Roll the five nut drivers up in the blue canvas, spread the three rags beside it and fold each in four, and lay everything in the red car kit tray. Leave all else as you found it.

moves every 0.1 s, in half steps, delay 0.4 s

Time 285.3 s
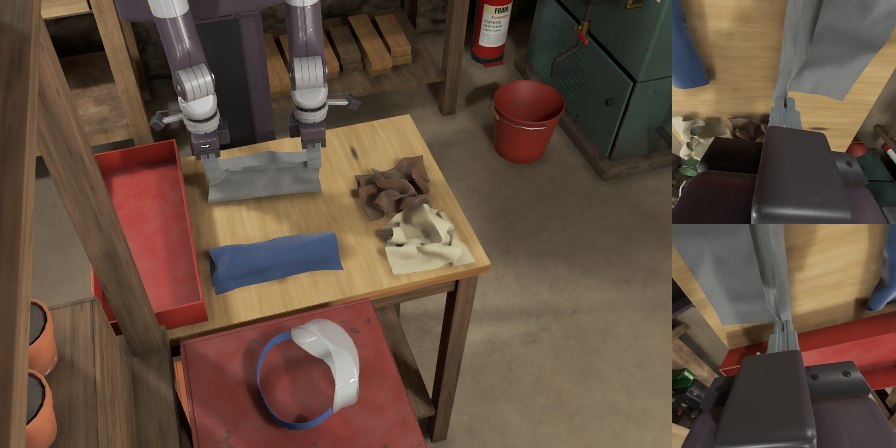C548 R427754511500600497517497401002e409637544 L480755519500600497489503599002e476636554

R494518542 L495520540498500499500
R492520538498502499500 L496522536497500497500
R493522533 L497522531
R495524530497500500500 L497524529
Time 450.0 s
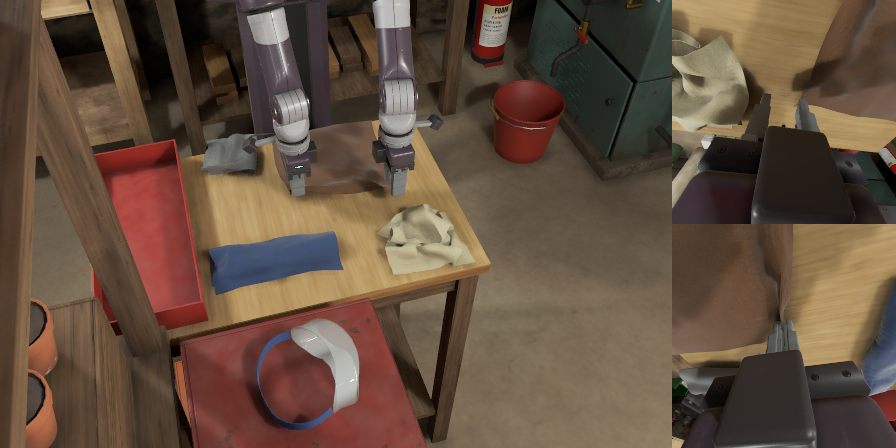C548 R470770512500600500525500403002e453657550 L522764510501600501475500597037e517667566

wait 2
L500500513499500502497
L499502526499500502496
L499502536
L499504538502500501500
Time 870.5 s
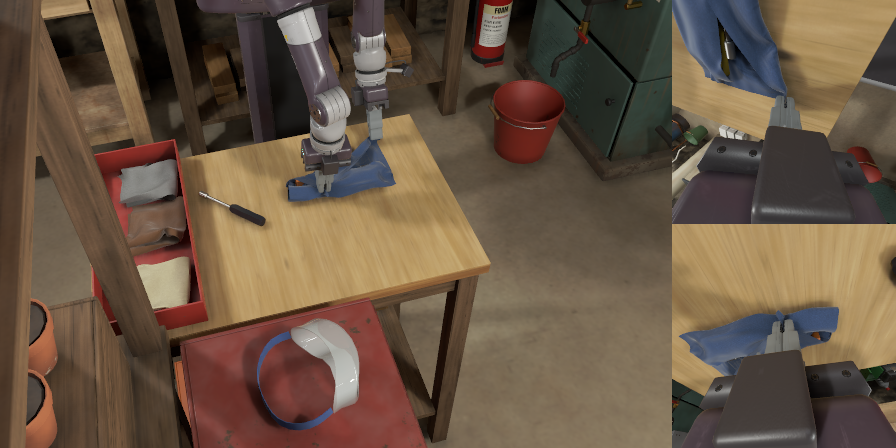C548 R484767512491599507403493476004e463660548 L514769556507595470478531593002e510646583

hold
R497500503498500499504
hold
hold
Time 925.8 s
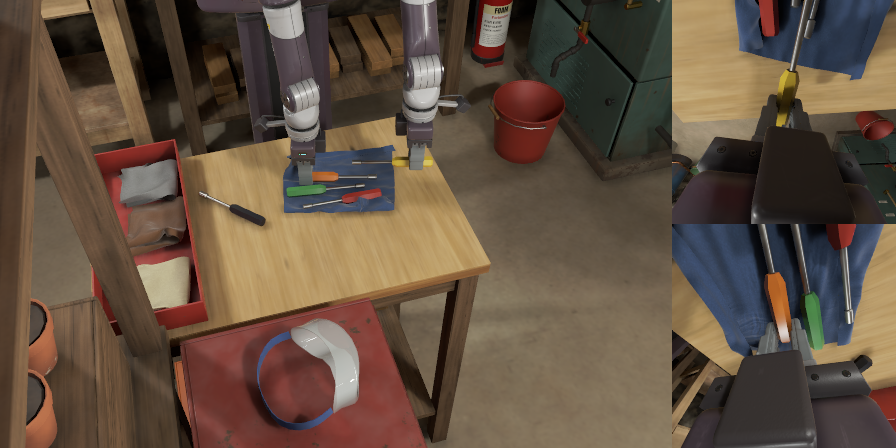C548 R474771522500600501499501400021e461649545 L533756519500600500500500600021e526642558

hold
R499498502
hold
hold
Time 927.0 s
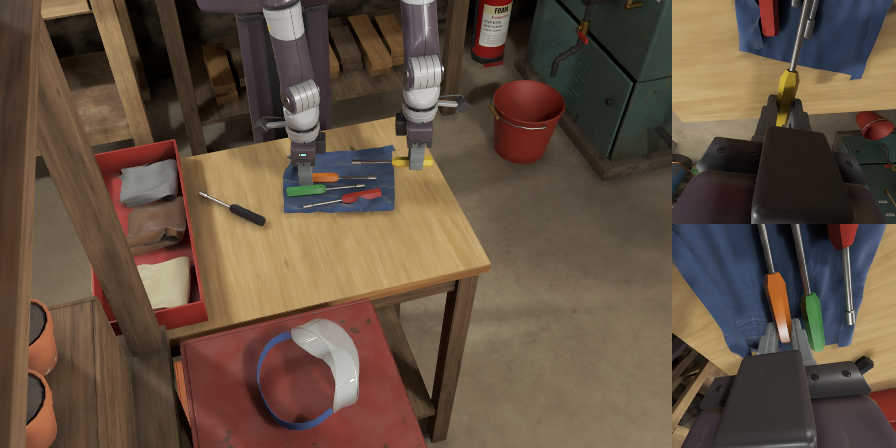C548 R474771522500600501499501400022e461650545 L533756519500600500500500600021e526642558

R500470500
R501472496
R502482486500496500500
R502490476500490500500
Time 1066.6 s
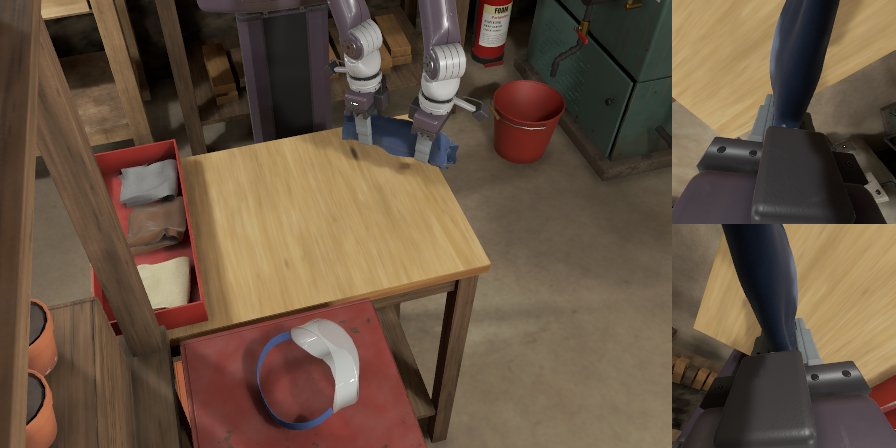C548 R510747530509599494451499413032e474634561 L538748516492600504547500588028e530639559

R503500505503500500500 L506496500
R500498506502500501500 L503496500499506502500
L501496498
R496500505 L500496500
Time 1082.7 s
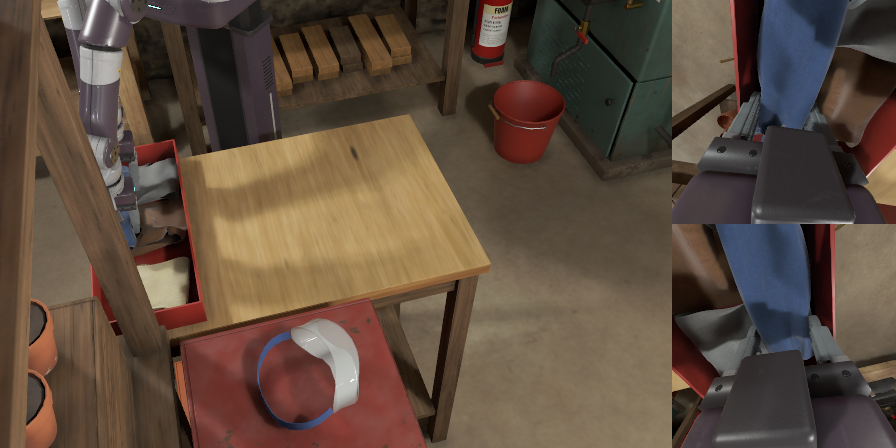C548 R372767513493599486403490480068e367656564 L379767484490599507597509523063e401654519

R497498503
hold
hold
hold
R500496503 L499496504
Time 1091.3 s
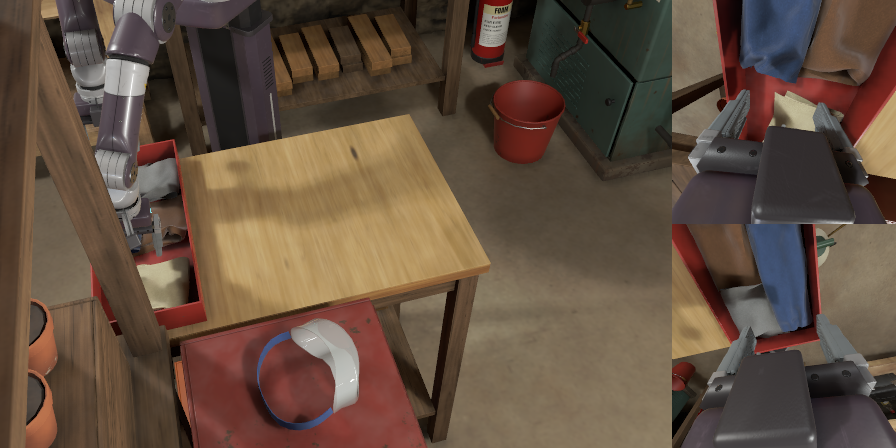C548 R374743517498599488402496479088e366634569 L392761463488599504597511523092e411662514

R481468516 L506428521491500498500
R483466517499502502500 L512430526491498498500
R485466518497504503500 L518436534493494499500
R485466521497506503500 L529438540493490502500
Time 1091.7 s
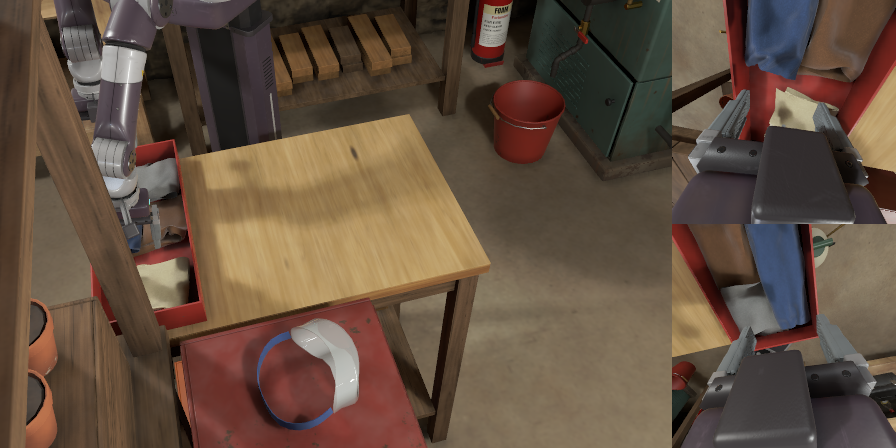C548 R373740518498599488402496479088e365631570 L392754464488599502597511523092e411655515

R482468524499508502500 L535442545493486502500
R482468524499508502500 L538446548493484502500
R481470523497508503503 L538452551493484502500
R479472524497508503500 L538460551494486500500
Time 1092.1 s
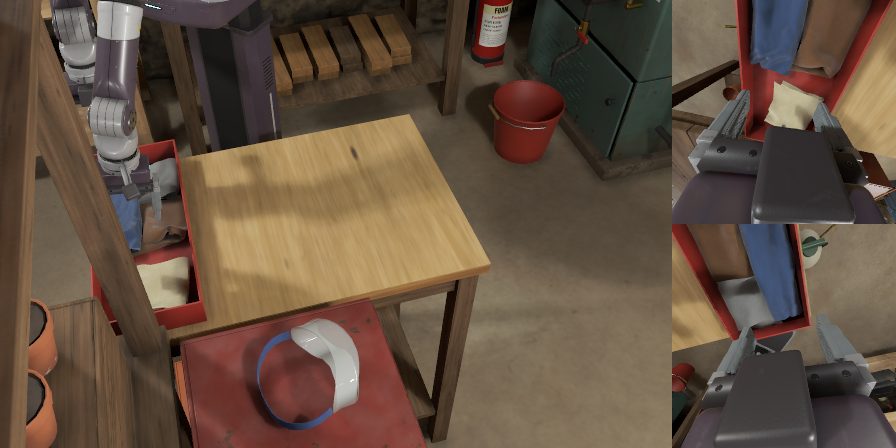C548 R369733521496599486402494481088e363624574 L396740469489599495596512525092e413636520

R481474526499508502500 L539464554496484499500
R480476527499508502500 L539466554497482500500
R478478526497510500500 L540468555496484502500
R479480524497508500500 L539474554496484502500
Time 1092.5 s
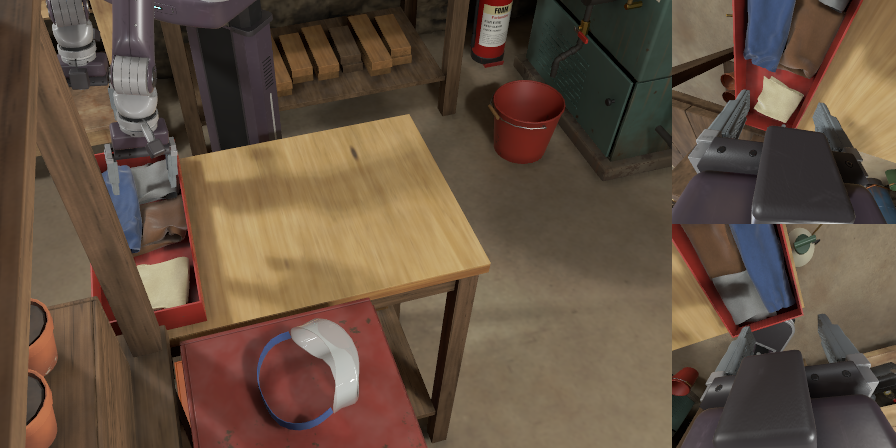C548 R366727526494599484401492487091e361617578 L404729479488598487593516534092e418620528

R483482523499508502500 L534478547497486500500
R486486517499506502500 L526484538500488500500
R488490514499504502500 L518490528500492500500
L508494515500496500500
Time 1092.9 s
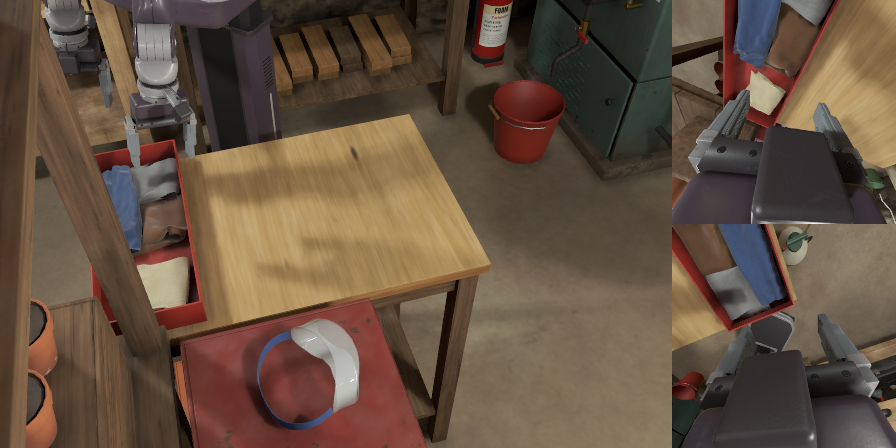C548 R361722531493598483401492494091e359611583 L412723490489598482588519544092e422609537

hold
hold
hold
L500498503
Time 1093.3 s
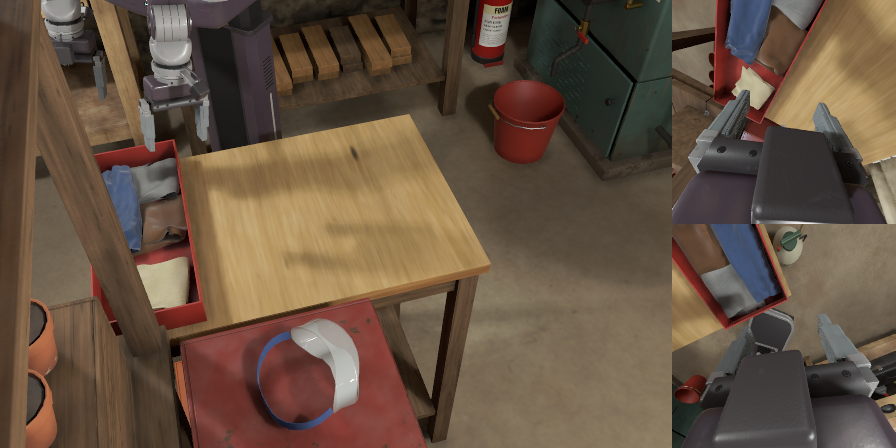C548 R359719534491598482400491498091e358608586 L417720497489597480584520551092e426604543

hold
hold
hold
hold
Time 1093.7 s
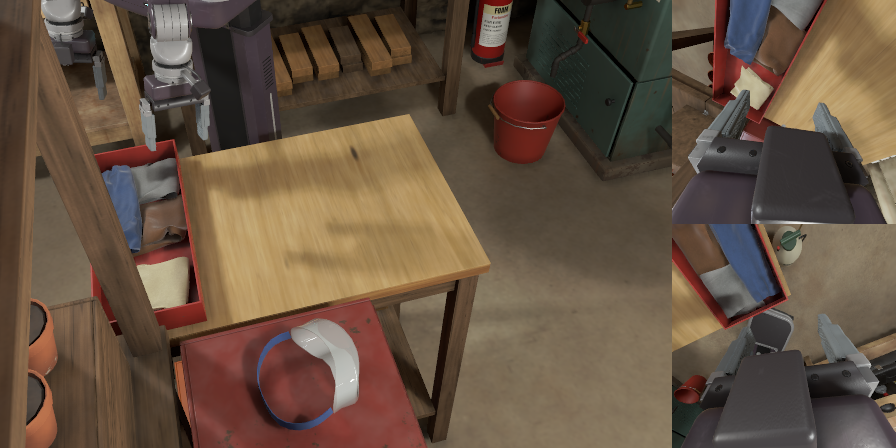C548 R359719534491598482400490498091e358608586 L417720497490597480584519551092e426604544

hold
hold
hold
hold
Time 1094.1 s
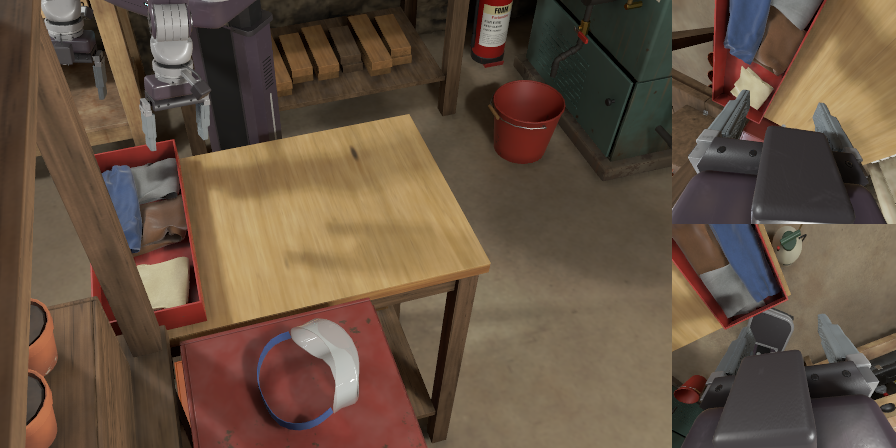C548 R359719534491598482400490498091e358608586 L417720497490597480584519551092e426604544

hold
hold
hold
hold
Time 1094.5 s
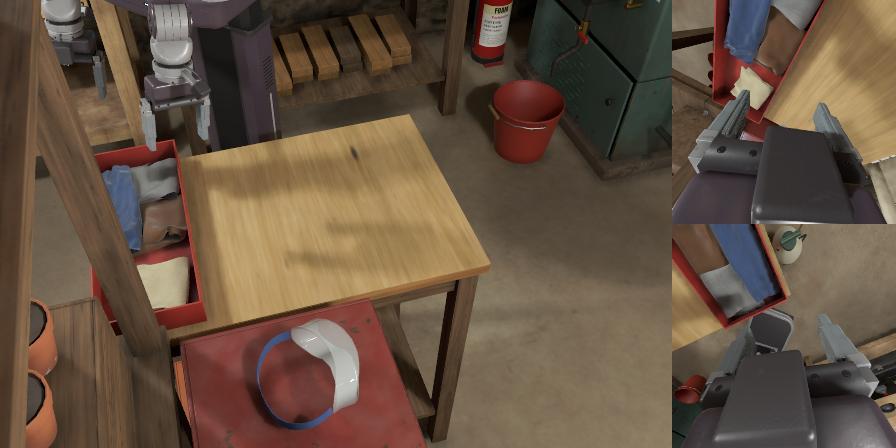C548 R359719534491598482400490498091e358608586 L417720497490598480584519551092e426604544

done
